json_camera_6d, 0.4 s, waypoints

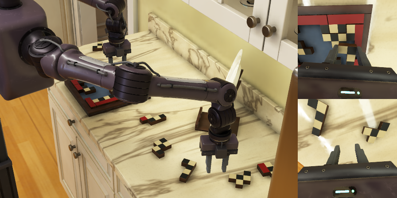R 215 221 1502, 0 83 55, 100 -4 6, 39. L -134 -135 2039, 0 83 55, 93 -21 31, 46. Base. Camera 1096, 0 -83 -55
{"right": {"position": [0.215, 0.221, 1.502], "rotation": [-0.078, -0.552, 0.830, 0.997, -0.043, 0.065], "gripper": 0.039}, "left": {"position": [-0.134, -0.135, 2.039], "rotation": [-0.378, -0.512, 0.771, 0.926, -0.210, 0.314], "gripper": 0.046}, "base": [0.000, 0.000, 0.000]}

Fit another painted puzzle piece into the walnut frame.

{"right": {"position": [0.217, 0.226, 1.500], "rotation": [-0.077, -0.556, 0.827, 0.997, -0.041, 0.066], "gripper": 0.039}, "left": {"position": [-0.132, -0.133, 2.034], "rotation": [-0.377, -0.517, 0.769, 0.926, -0.210, 0.313], "gripper": 0.035}, "base": [-0.009, -0.071, 0.076]}
